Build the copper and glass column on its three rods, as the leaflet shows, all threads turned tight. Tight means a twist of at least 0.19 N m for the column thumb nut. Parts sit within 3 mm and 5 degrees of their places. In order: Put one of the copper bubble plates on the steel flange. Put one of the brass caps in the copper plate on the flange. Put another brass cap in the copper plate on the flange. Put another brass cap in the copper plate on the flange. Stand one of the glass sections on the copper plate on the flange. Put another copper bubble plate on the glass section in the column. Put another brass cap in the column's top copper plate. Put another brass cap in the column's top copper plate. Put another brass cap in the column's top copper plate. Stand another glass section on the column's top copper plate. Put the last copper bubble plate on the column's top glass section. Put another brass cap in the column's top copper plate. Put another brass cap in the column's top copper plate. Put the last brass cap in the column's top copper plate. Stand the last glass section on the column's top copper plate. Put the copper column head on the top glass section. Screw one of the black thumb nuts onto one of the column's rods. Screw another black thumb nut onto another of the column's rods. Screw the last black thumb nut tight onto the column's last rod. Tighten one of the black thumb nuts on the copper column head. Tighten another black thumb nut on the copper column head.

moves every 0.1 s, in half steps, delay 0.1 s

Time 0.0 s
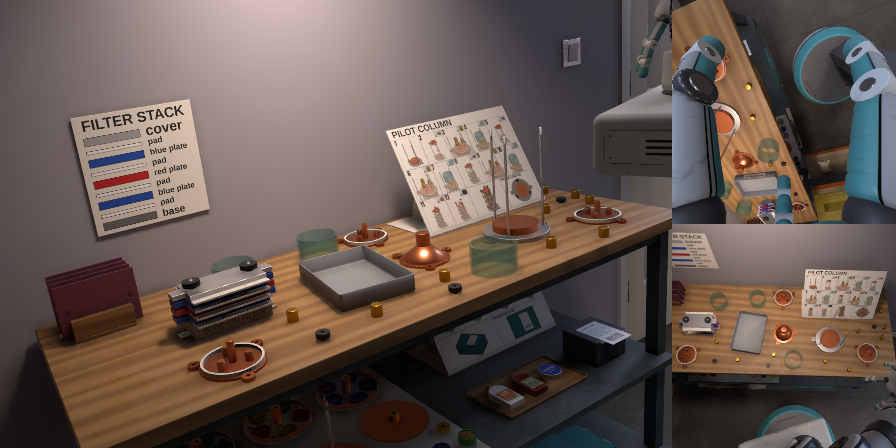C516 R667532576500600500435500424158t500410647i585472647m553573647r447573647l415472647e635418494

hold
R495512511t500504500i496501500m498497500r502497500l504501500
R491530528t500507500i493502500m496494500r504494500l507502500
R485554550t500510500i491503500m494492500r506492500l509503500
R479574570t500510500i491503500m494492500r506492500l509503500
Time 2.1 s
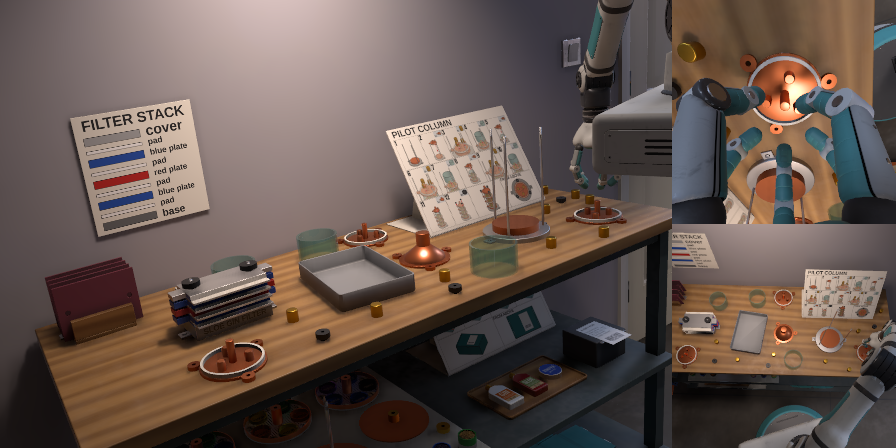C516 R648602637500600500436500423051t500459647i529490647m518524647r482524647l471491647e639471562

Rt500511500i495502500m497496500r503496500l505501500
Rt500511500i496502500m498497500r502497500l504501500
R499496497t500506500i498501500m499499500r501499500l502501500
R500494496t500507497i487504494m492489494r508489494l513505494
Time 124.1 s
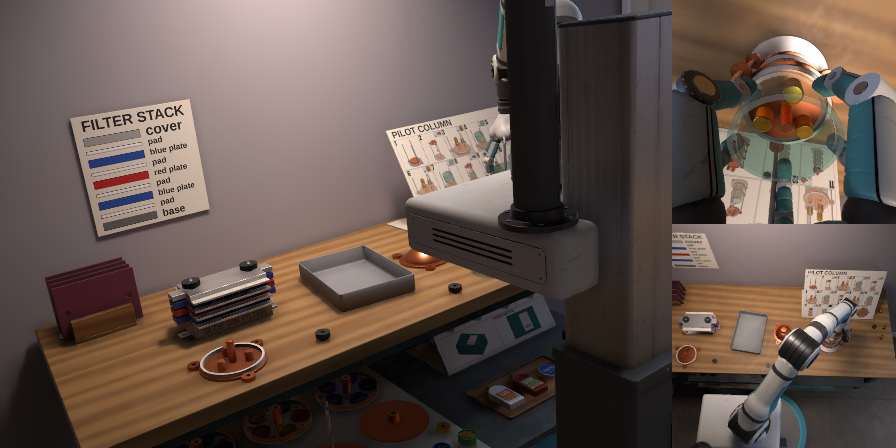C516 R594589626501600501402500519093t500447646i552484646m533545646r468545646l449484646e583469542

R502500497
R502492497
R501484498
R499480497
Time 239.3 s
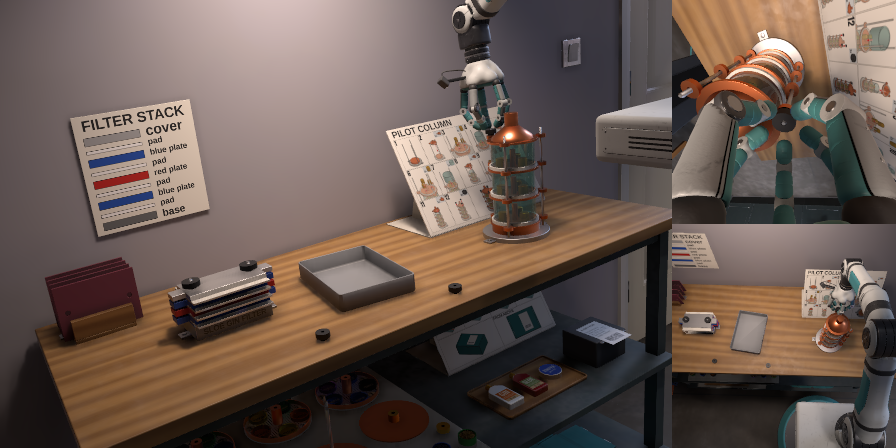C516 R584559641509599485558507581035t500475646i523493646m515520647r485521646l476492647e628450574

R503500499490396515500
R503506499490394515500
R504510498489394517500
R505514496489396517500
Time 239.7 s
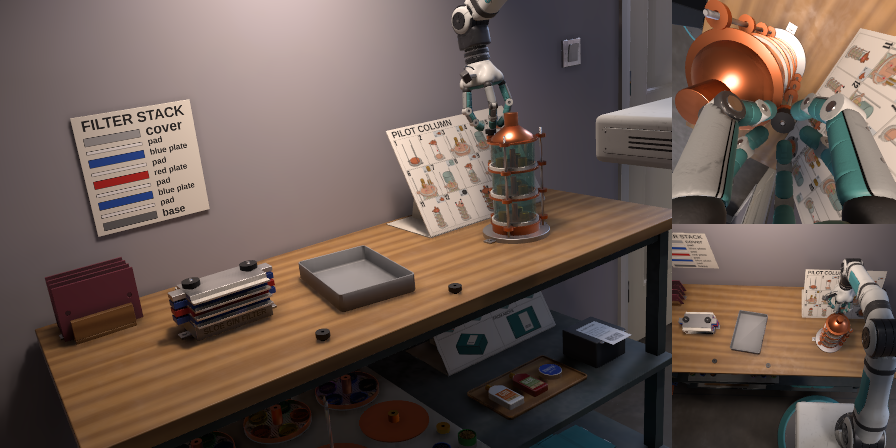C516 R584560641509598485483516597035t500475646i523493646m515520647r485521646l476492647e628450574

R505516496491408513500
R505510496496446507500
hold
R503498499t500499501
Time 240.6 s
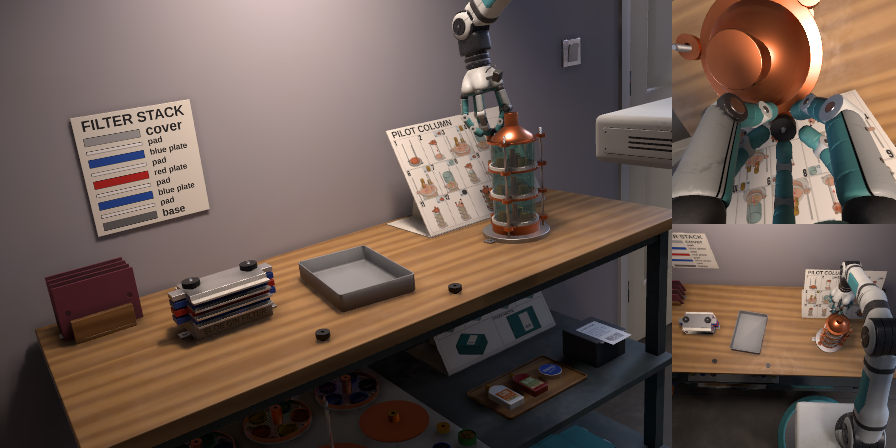C516 R585563640510598485428517567031t500477647i523493647m514519647r486519647l478493647e627451575

R504498498504518500500t500504498i495501498m497496498r503496498l505502497
R504498498508556495500t500509496i489504494m493490494r506491494l512504493
R502498497509588489500t500510495i487505493m491489492r507490493l515504492
R501496498510602488500t500510495i488504493m490488491r507490493l515503492
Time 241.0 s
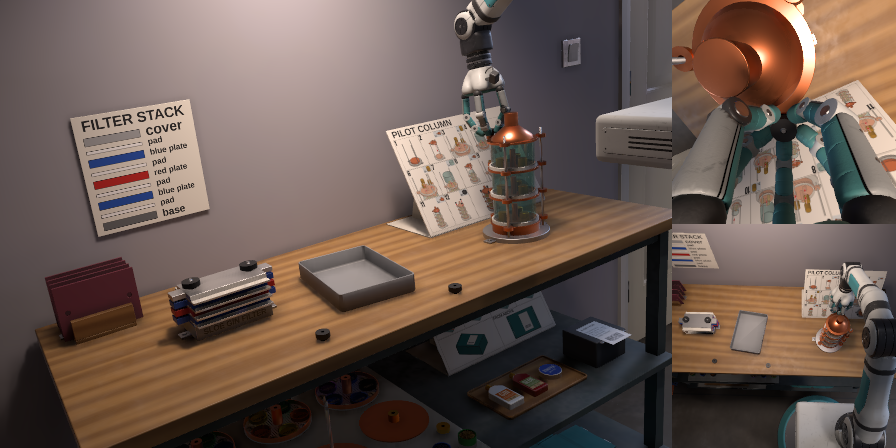C516 R585563640508599487443516580022t500481646i518494646m512516646r489515646l481495646e628450574

R503496499510604488500i488504493m490488491r507489493l515504491
R503496499509604487500t500511494i487504492m490487491r509488492l517505490
R503496499509604487500t500512494i486504492m489486490r510487491l519506489
R503496499509604487500t500512493m488486489r510486490l519506488
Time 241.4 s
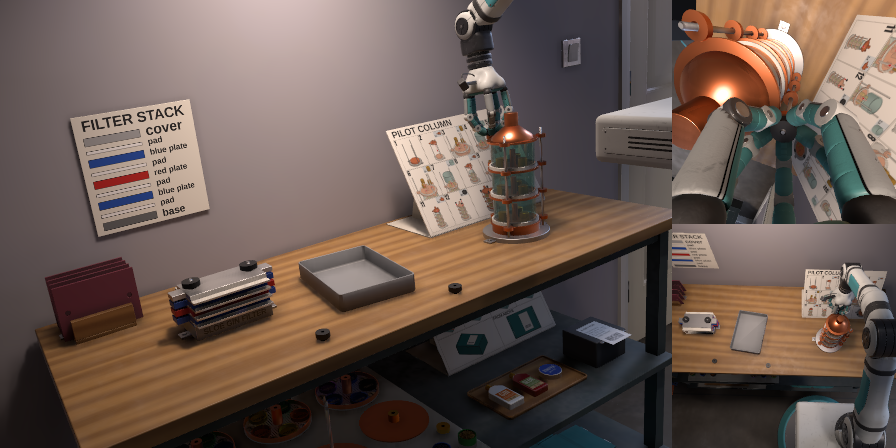C516 R585563640508599487516511598021t500482646i517495645m511515646r489515645l482494646e628450574

R503496499509604487500i486504492
R503496499509604487500
R503496499509604487500i485504491m487484488r512484488l521506487
R503496499507604485500t500512493i484503491m486483487r513483487l522507486
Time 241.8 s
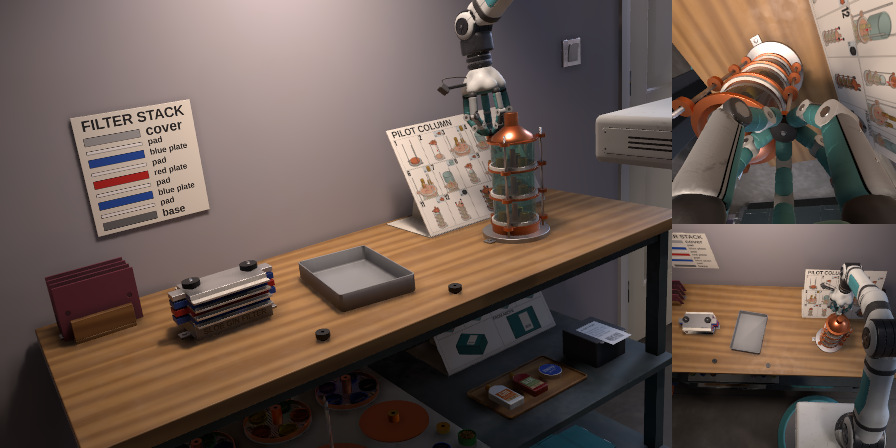C516 R585563640507599488580501559020t500483645i516496644m511515646r489515646l482495646e628450574

R504496498507604485500t500512493i483503491m486482486r513482486l523507485
R504496498507604485500t500512493m485482485
R504496498507604485500i482503490r514481484
R504496498507604485500t500512493m484481484r514480484l523507484
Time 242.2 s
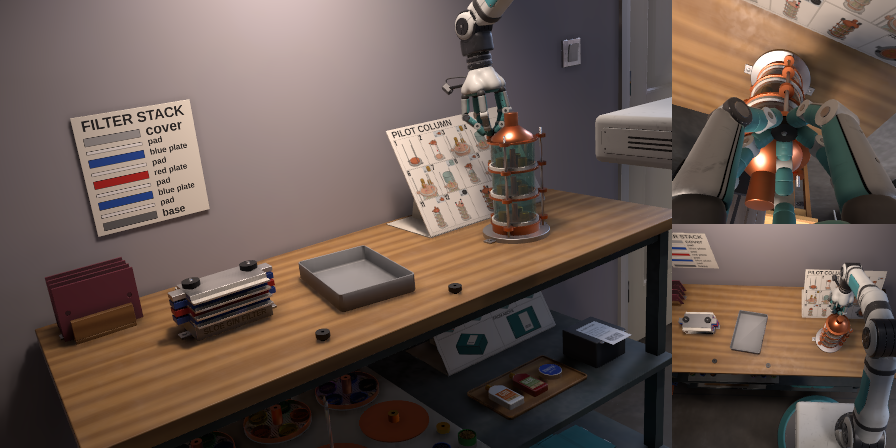C516 R585563640507599487599491486020t500484644i516496644m511515646r489516646l483495646e628450574

R504496498506592487500t500513493i481504489m483480483
R504496498504554491500m482480482r514479483l524507484
Ri480504488r514478482
Rl524508484
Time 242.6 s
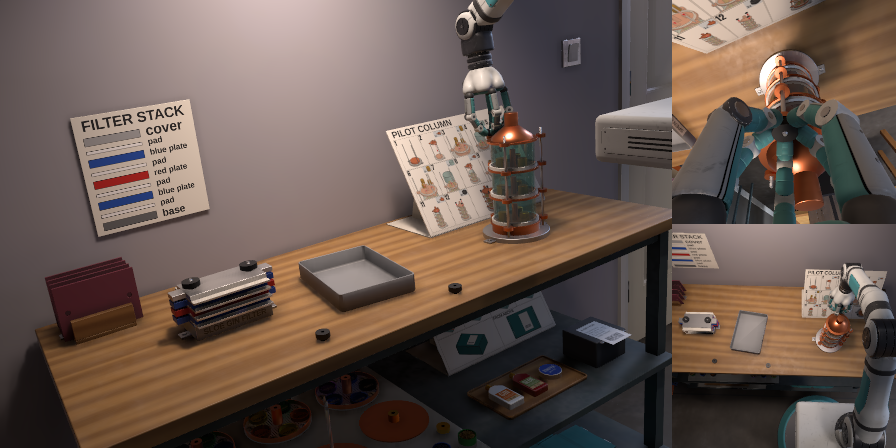C516 R585563641507599488571487431020t500484644i517496644m512515646r490516646l483495645e628450574

Rl523508484
Rt500508496i487503493m487486489r510485490l516505491
R504492498t500502499i497501499m497497498r503496498l504501498
R504490498t500499500i501500500m500501500r500501500l500499500
R503484499l500500499
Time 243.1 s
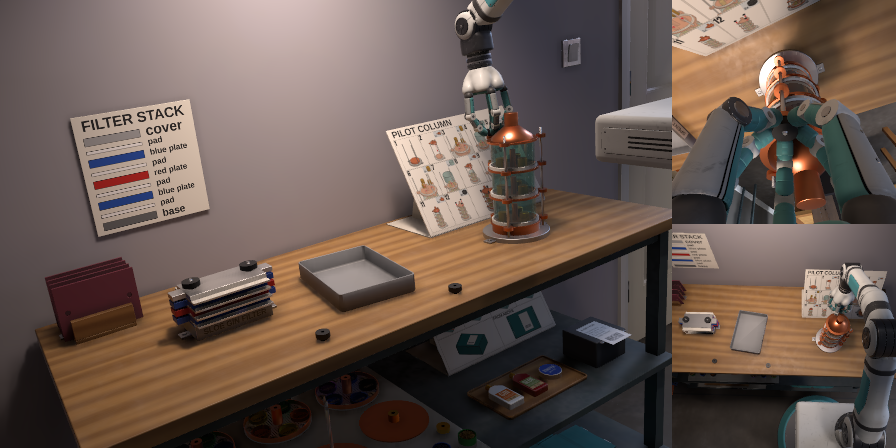C516 R585563641508599488571486431022t500483644i518496645m513516647r489517646l482495646e628450573

R502476501t500500499i500500499m500501499r500501499l500500499
R501466503t500500499i500500499r499501499l500501499
R497462498499498502500t500496500i503498500m503503500r497503500l495499500
R488462485499490502500t500494502i505497502m503504501r497503501l494498501
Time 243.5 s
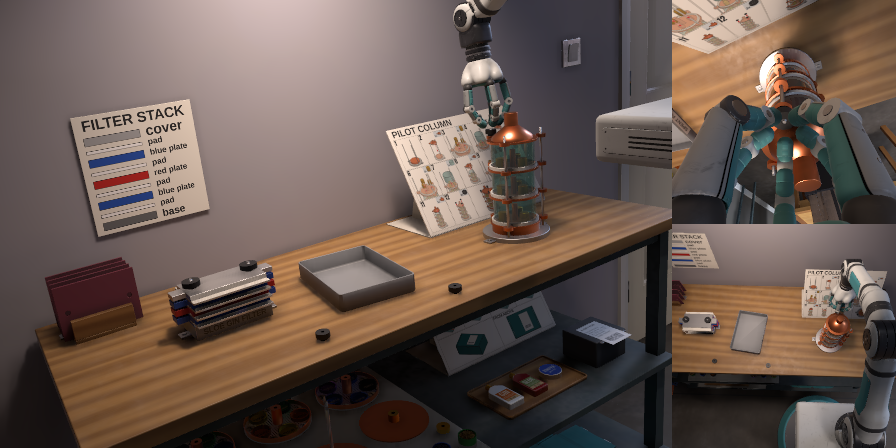C516 R584557641508599488571486431024t500482644i518496644m513517646r489518645l482495645e629449573

R472472465500480504500t500494502i505497502r497503501
R451494435498466506500t500496502l497498501
R435516413499452509500i502499501
R426528404499446509500
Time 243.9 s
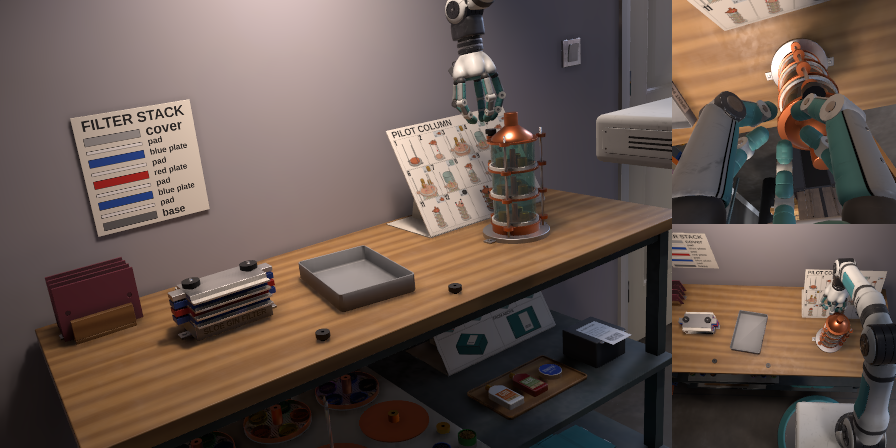C516 R576554631507599488583488446034t500475646i523493646m515520647r486521646l476493646e628446567

R424532401499446509500t500499500
R424534401500446512500
R425532402500444512500
R425532402501444510500
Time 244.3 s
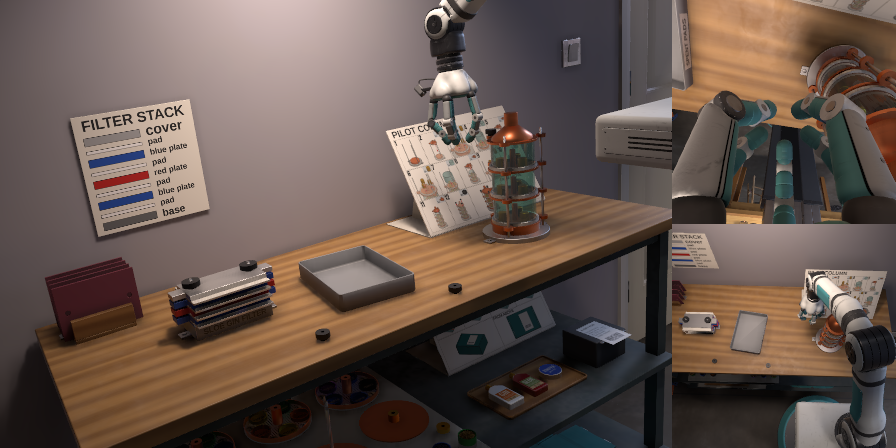C516 R559561610504599491599494484035t500474646i524492647m515520647r485521646l476492646e622444559

R424532403501446510500
R424532403499446509500
R425532402499446509500
R425532402502446508500
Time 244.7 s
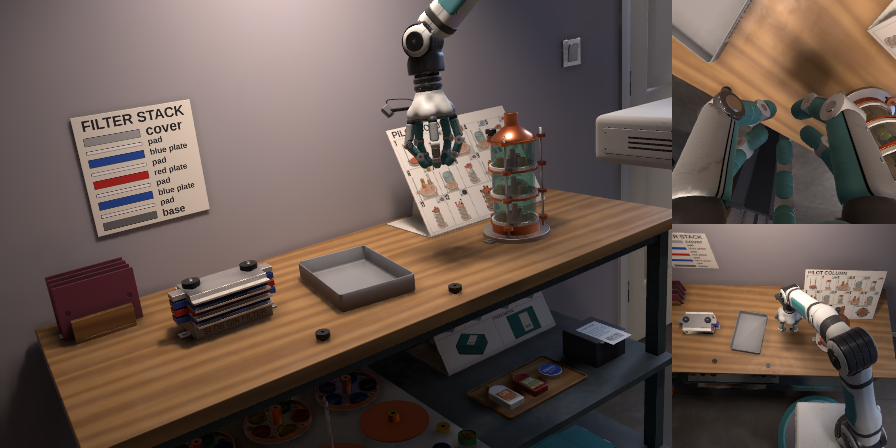C516 R542569589502600492597500526035t500474646i524492647m515520647r485521646l476492646e613446553

R425532402503444509500
R424532401502444508500
R424532403502446508500
R424532403502446508500
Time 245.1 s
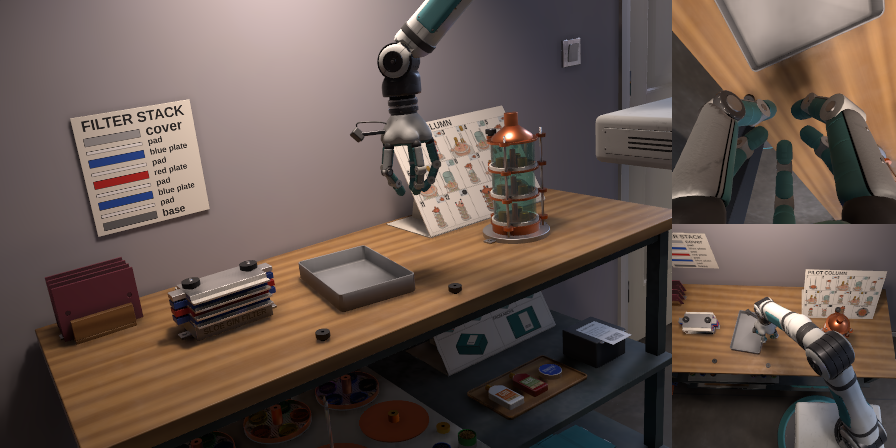C516 R525576567499600494578504563035t500474646i524492647m515520647r485521646l476492646e603451545

R424532403503444509500
R424530401505444508500
R424530401503446507500
R425532402503446507500
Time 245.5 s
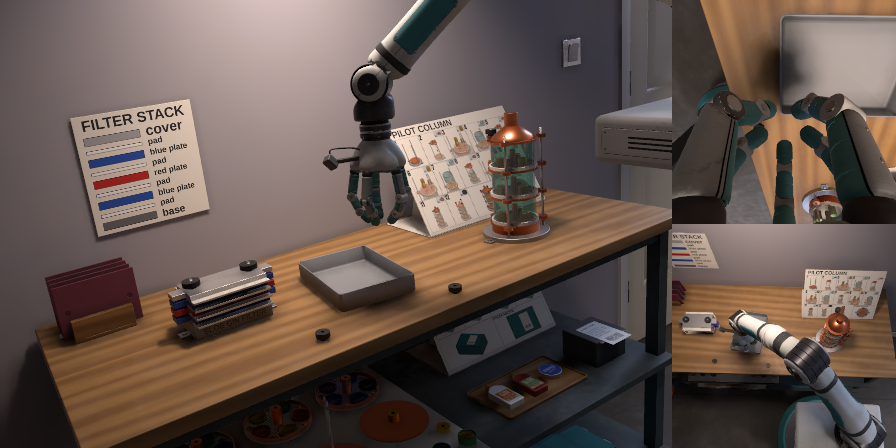C516 R507584546497600497545505589035t500474646i524492647m515520647r485521646l476492646e593459536

R424532403505446508500
R424532403506444506500
R426532404506446506500
R430530409506448506500
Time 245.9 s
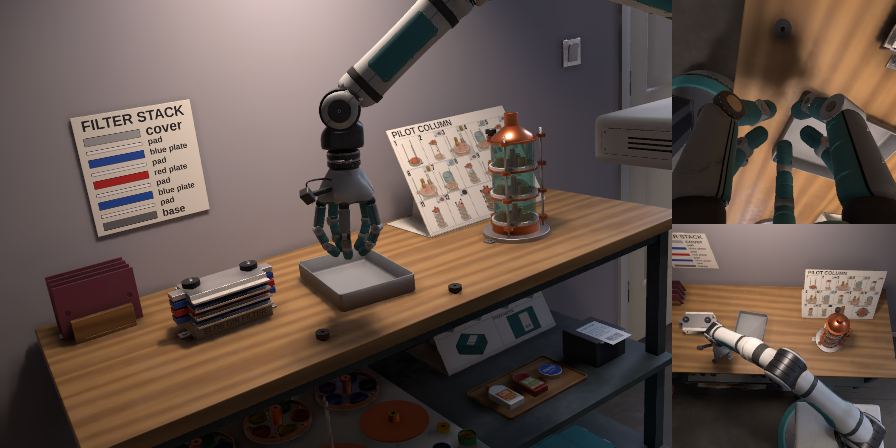C516 R490591525494600498505502600035t500474646i524492647m515520647r485521646l476492646e582473526

R440528420506456506500
R462532449502472504500
R483530475501486503500
R495516492
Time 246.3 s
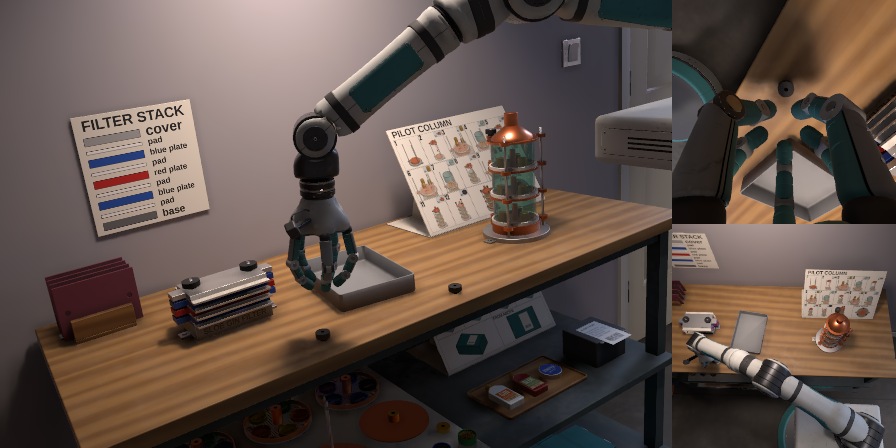C516 R479599511492600500478499598035t500474646i524492647m515520647r485521646l476492646e576489518

R501502498
hold
hold
R502516501
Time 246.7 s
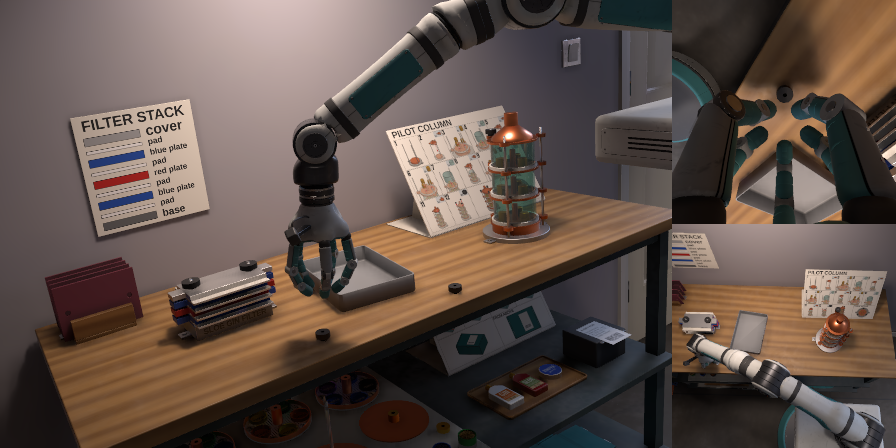C516 R478600511491600500477498597035t500474646i524492647m515520647r485521646l476492646e575491517

R500538500
R498558499
R497564501
R497562501
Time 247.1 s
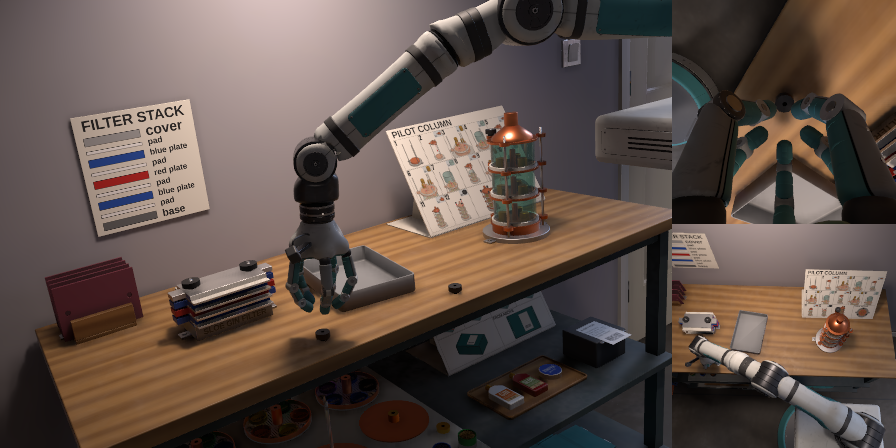C516 R478610511492600500477499597035t500474646i524492647m515520647r485521646l476492646e574497517

R498554499
R501544498
R501532498
R500516500
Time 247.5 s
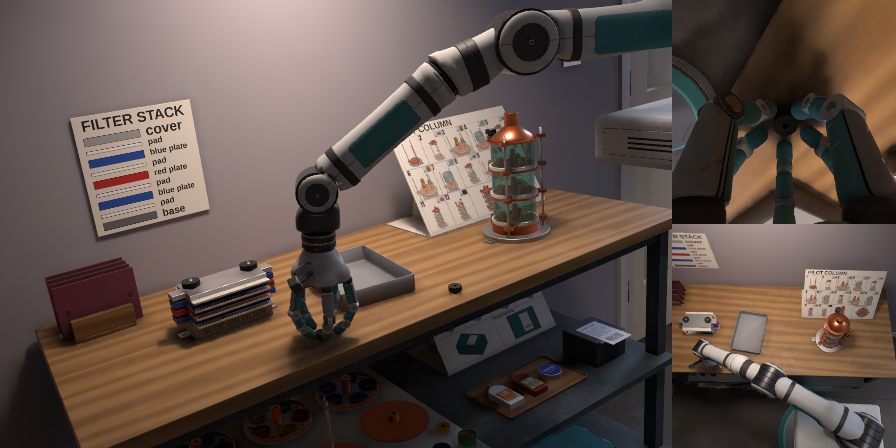C516 R477621511492600500477499597035t500474646i524492647m515520647r485521646l476492646e572508517

hold
hold
Rt500501500i498500500m498499500r500498500l500500501
R504498500500498500500t500504500i495501500m497496500r502496500l503501501
Rm497496500
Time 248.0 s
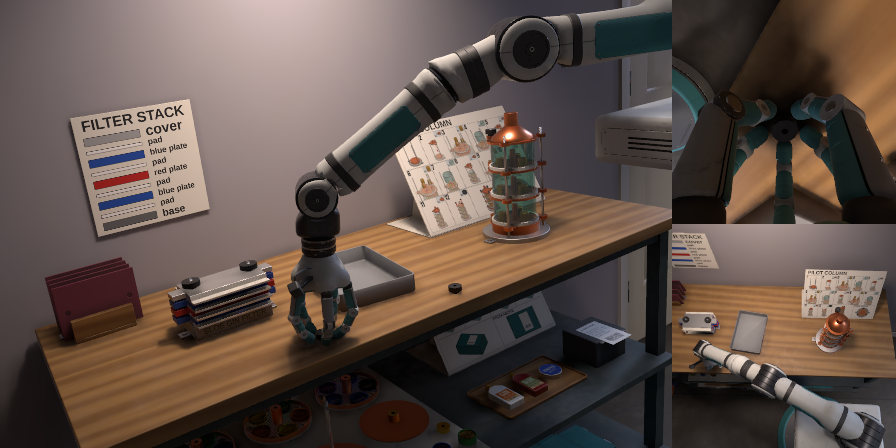C516 R476622511492600499477499597034t500475646i523492647m515520647r485520647l476492646e572511517

Rt500504500i495502500m497496500r503496500l504502500
Rt500504500r503497500l504502500
Rt500506497i490503495m494491495r506492495l510503495
R503498499t500513493i480507488m488483488r512484488l519506489
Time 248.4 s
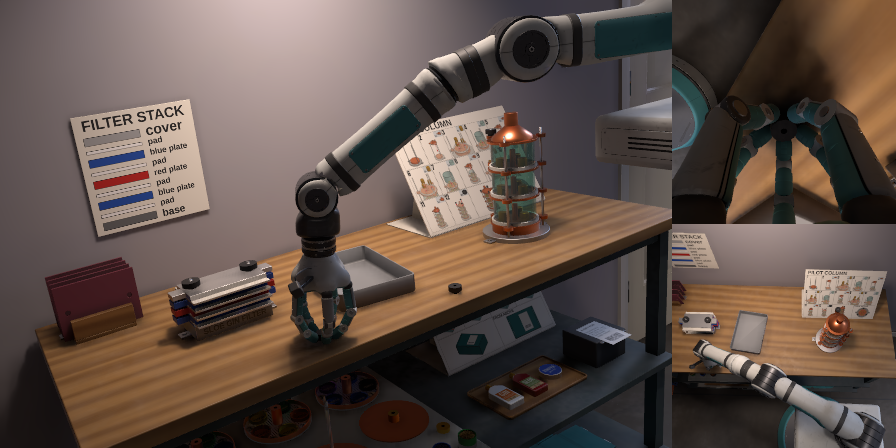C516 R477622511492600499476499597024t500480646i518494647m512516647r488516647l481494646e572511517

R503494499499498502500t500515491i478508485m486480485r514481485l521507486
R504470500m487482486r513482487
R511444505500498500500t500516491i478509485m487481485r513481486l522507485
R531422518503490499500i477509484m486480484r513480485l523507484
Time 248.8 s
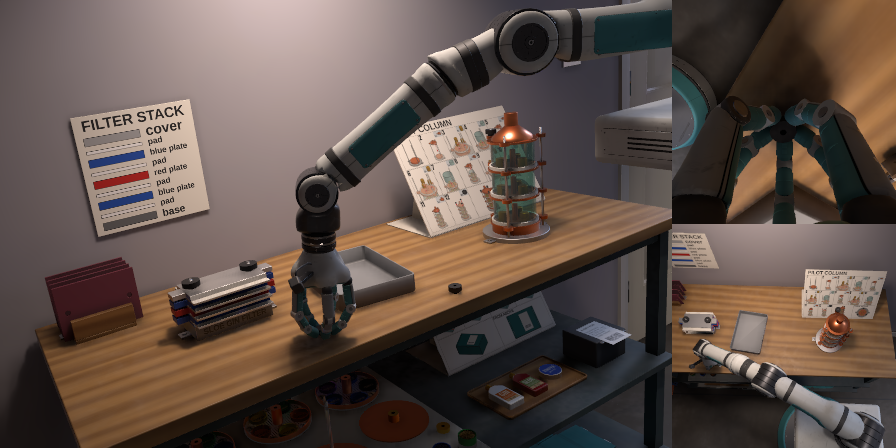C516 R477619511491600499475499597020t500481645i516494645m510514645r490515645l482494645e572508518

R555412533503478499500t500517490r513479484l524507484
R574418548503466499500
R589432558504458498500
R597438563502454497500i477510484
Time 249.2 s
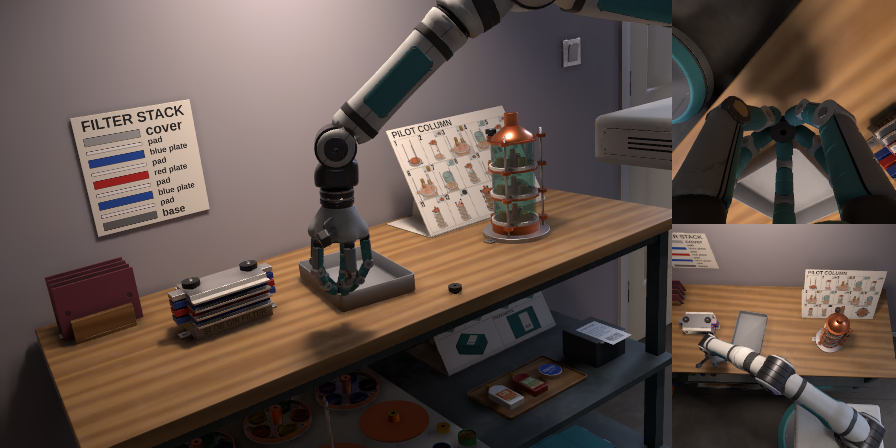C516 R489602519491600499458497590019t500482645i516494645m510514645r490515645l483494645e577484521

R599438564502454497500
R599438564505454496500
R599438564505452496500
R601438565502452497500
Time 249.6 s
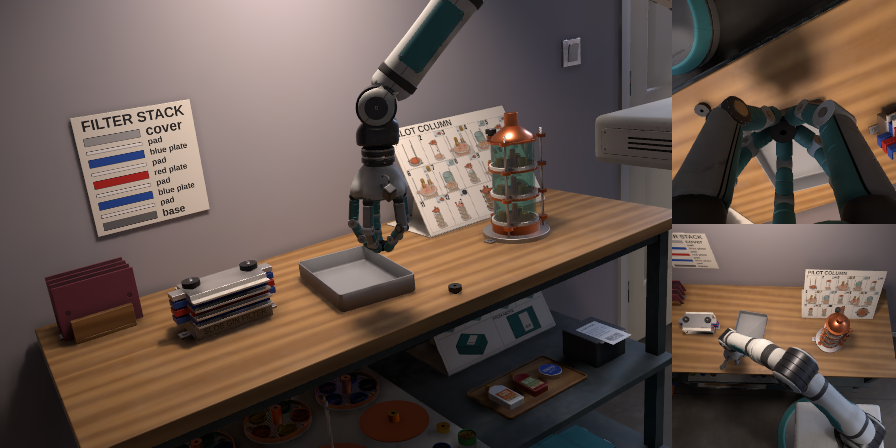C516 R510589533493600499429496571019t500482645i516494645m510514645r490515645l483494645e590462527

R601438565502454497500
R600438567504454498500
R598438566504452498500
R599438564502452497500r512478485
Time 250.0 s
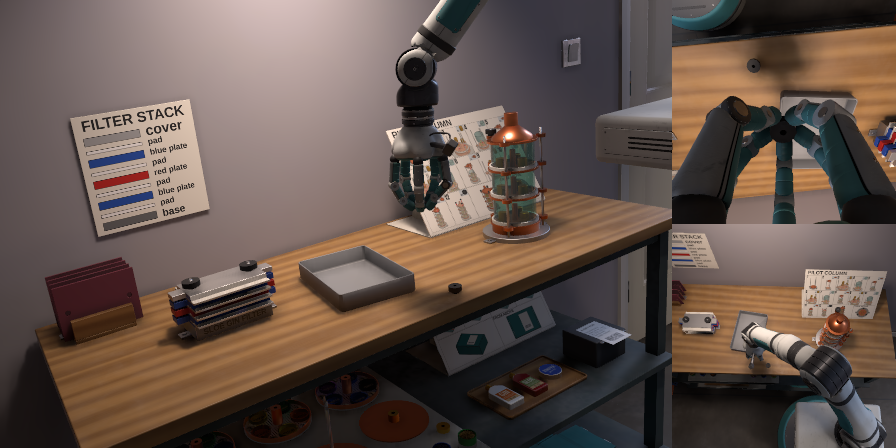C516 R531576547494600499409495542019t500482645i516494645m510514645r490515645l483494645e606446533

R599438564503454495500
R600438567503454495500
R600438567502452497500
R600438567502452497500
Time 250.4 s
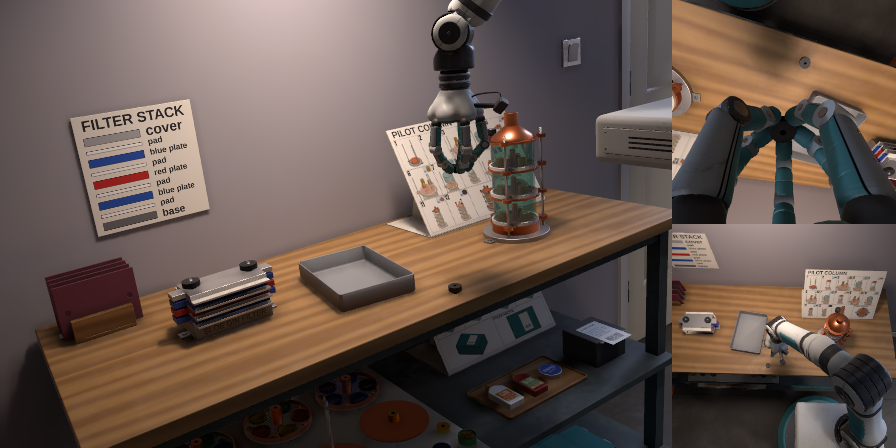C516 R552564561496600499400496508019t500482645i516494645m509514645r489515645l482494645e625435535

R598438566502452497500
R599438569502452497500i478510484m488479485
R599442571502452497500
R596452579500448496500
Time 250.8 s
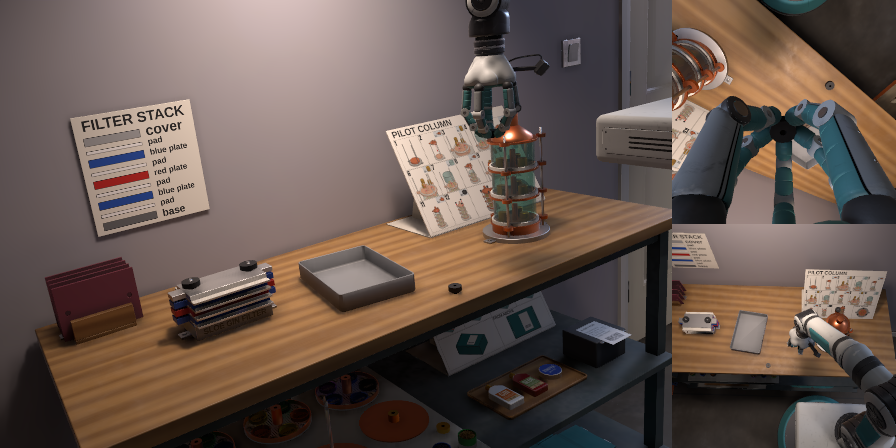C516 R573551575497600499404497473020t500482645i516494645m509514645r489515645l483494645e643429533

R593466589500444496500
R585482600500442496500
R578494608502440497500
R573506612501440498500
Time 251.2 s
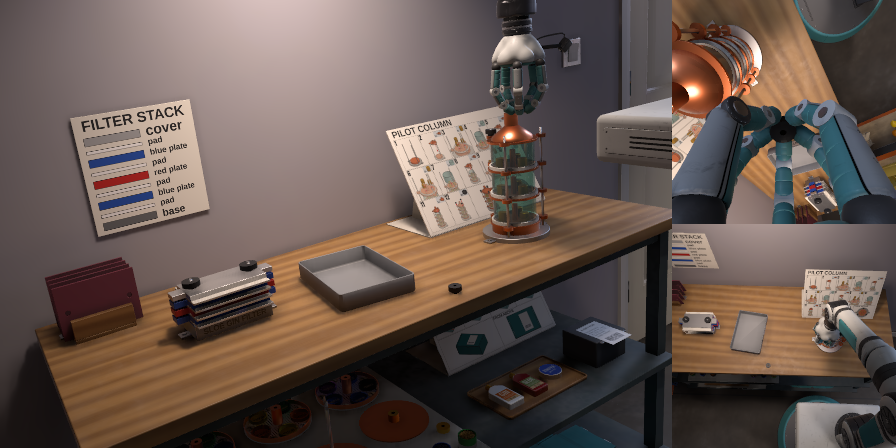C516 R592545594500600498423499436019t500482645i516494645m510514645r489515645l483494645e651428532

R571514615499440497500
R566518612500440496500
R559520605502444497500
R544524576501462498500
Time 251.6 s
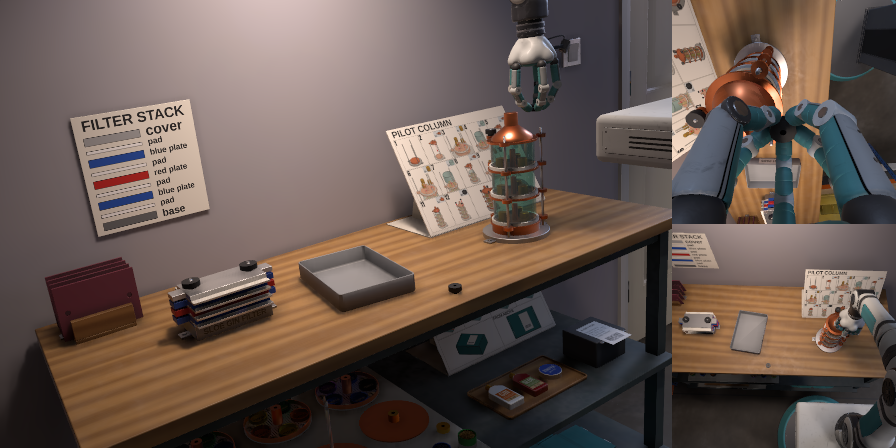C516 R606548617502600498457499409019t500482645i516494645m510514645r489515645l483494645e648430543

R527528543501478498500
R511520519
R504508505
hold
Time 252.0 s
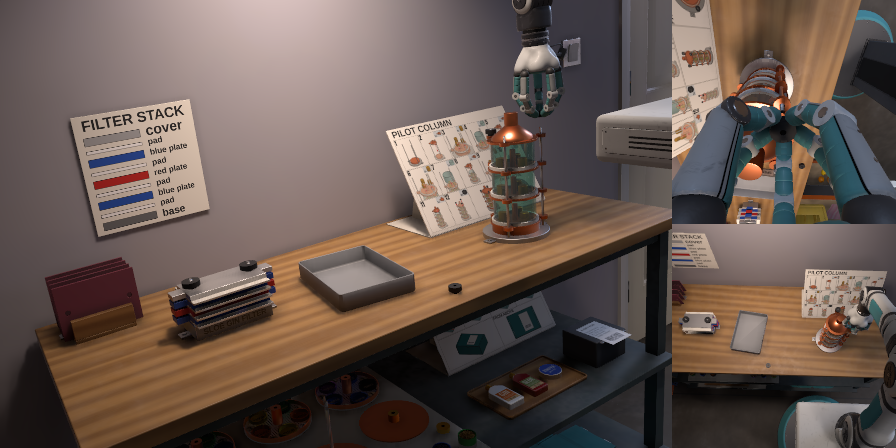C516 R611553626503600498471499404019t500482645i516494645m510514645r489515645l483494645e646433551

R503498499i479510485r511478485
hold
R503508502
R504518500
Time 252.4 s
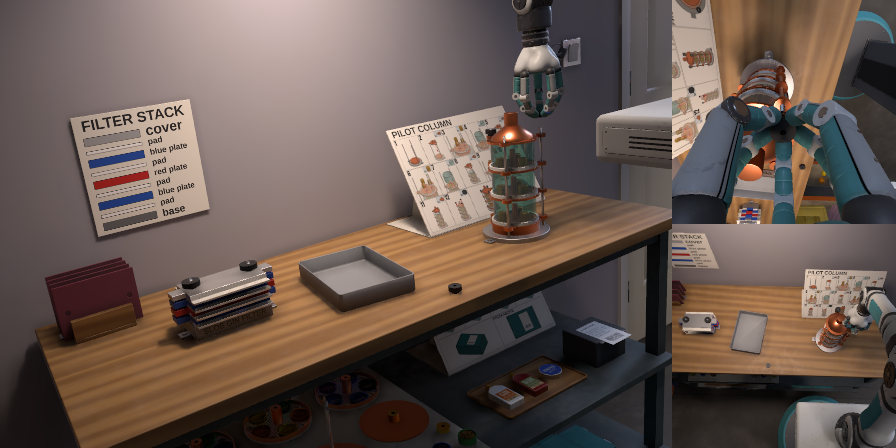C516 R611553626503600499471500404020t500482645i516494645m510514645r489514645l483494645e646433552

R504522498
R504518498
R503512499
R503508499
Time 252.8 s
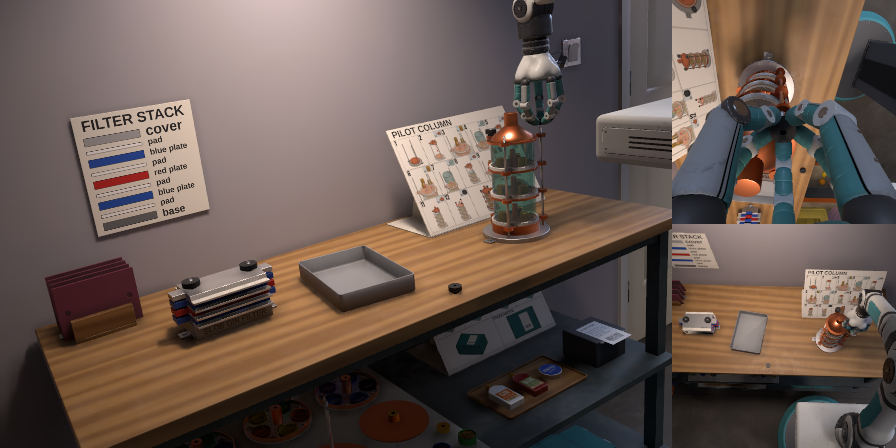C516 R611558626503600499471500404020t500482645i516494645m510514645r489514645l483494645e645434554

R501508498
R501508498
hold
R503500499
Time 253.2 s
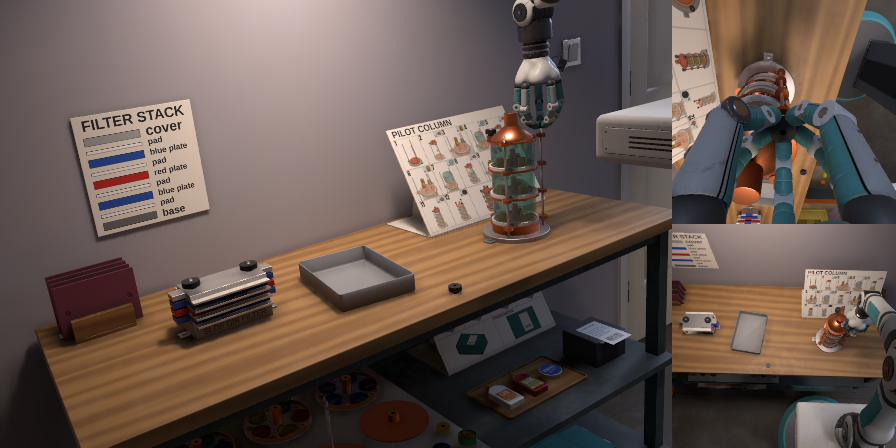C516 R611560626503600499471500404020t500482645i516494645m510514645r489514645l483494645e645434555

hold
Rm489479486l524508484
R503500499
R503506499502498504500
R503512499503500507500
R503510499
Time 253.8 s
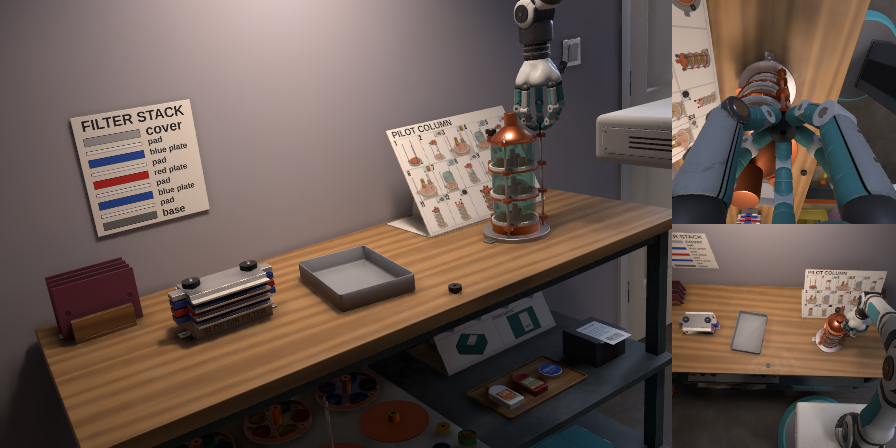C516 R611561626501600500471500404020t500482645i516494645m510514645r489515645l483494645e645434555

R501504498501504503500
R503500499500512507500
R503500499500520514500
R504498500499532521500
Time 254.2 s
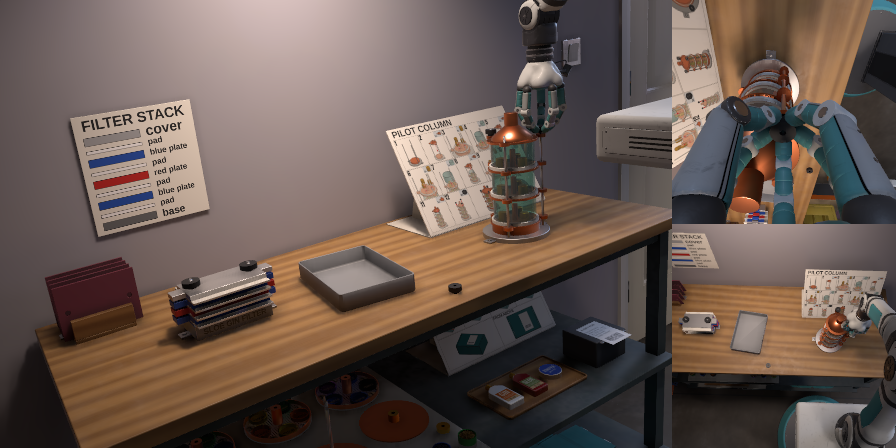C516 R611562626497600500465499406020t500482645i515494645m510514645r489515645l482494645e645434555

R504498500496544521500t499516490i480510487m489480486l524508483
R503498499491568513500
R501498498488592507500r512477483l525508482
R500498500486604503500t499516491i480509487m489478485r513476482l526508482
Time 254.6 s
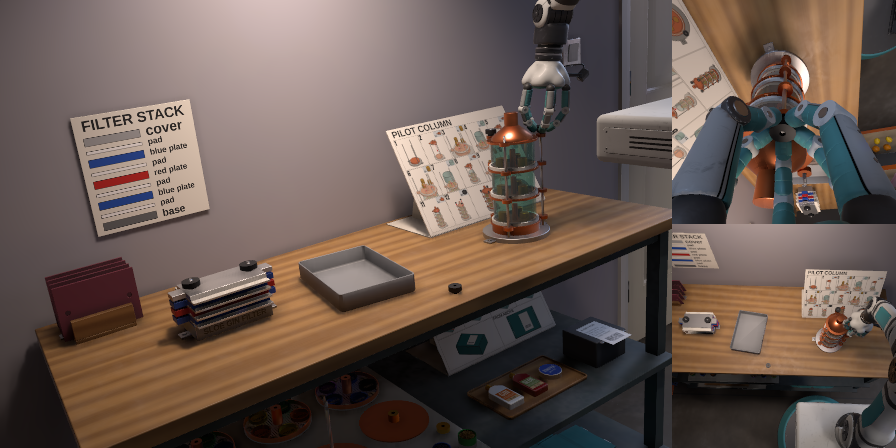C516 R611562626486599499431490428020t500482644i515495644m509514645r488515646l482495645e648433555

R500498500486606500500t499516490i479509486m488478484r514475481l527508481
R502498501486606500500
R502498501484606502500
R502498501484608502500t499516491i479510486m488477483l527508481
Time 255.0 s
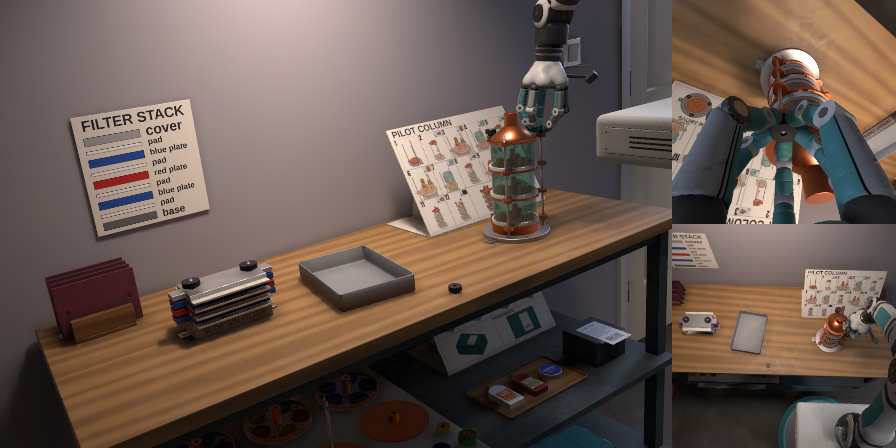C516 R611562626486599500401486499020t500483644i515495645m510515646r489516646l482495645e648433554

R502498501484608499500t499516490i478510485m487476482r513474480
R503498499484606499500
R503498499484606502500
R503498499484606502500
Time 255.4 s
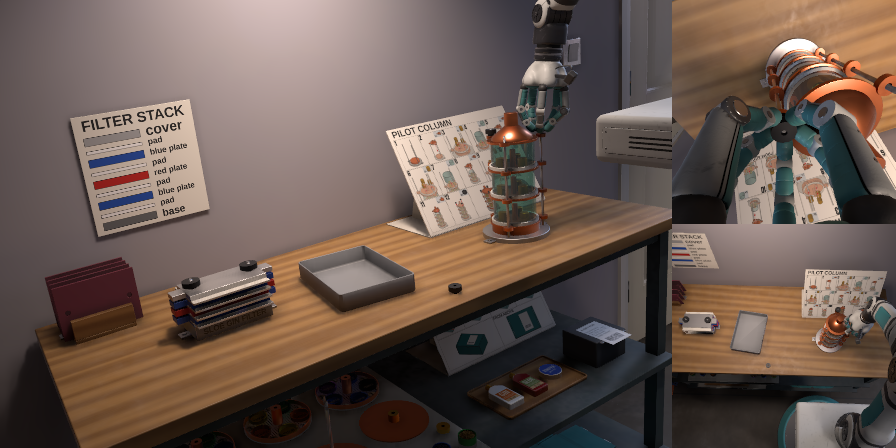C516 R611562626486599499431491571020t500482644i516494645m511514646r490515645l483495645e648433555

R504498498486606500500t499517490i477512483m485477481l527507481
R504498498486606500500t499518489i476512482m484477481
R504498498484606502500t499518489i476513482r511474481
R504498498483606501500t499518489
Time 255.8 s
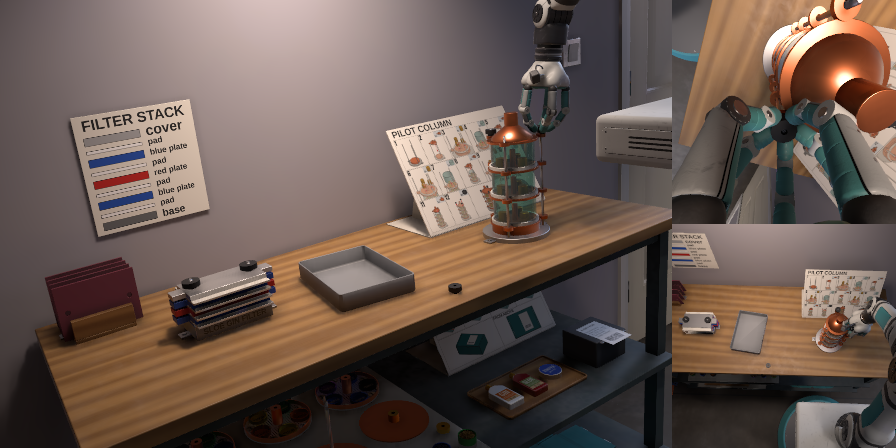C516 R611562626486599500502500600019t500482645i516494646m511513646r491515645l483495644e648433554

R504498498483606501500t499518489m484478481r510474482
R504498498483606501500
R502498497483608501500t499519489m485479483r509476483l526507482
R502496497483608501500
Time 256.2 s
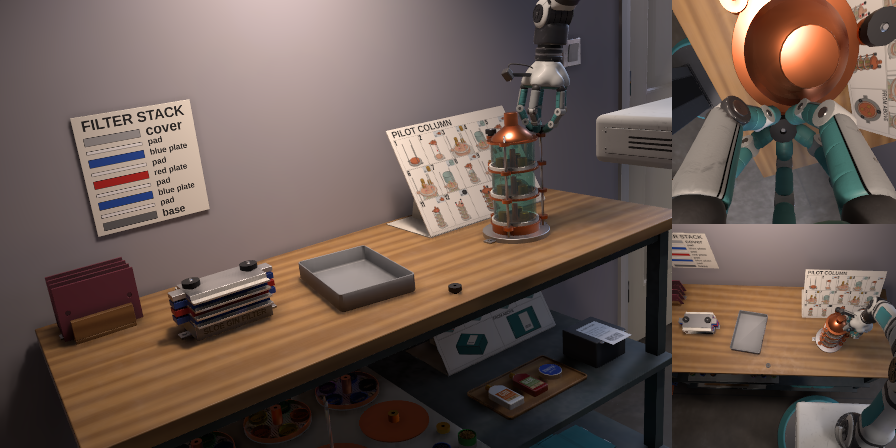C516 R611562626486599500572511568019t500481645i516494646m510513645r490514644l483494645e648433555

R502496497486606500500t499519488i477513483m486480484r509477485
R502498497486606500500t499519488m487481485l525508482
R500496496483606501500i479512485m488482487r509479487l525509483
R500496496482606502500t499518489m489482487r510480487l524509483
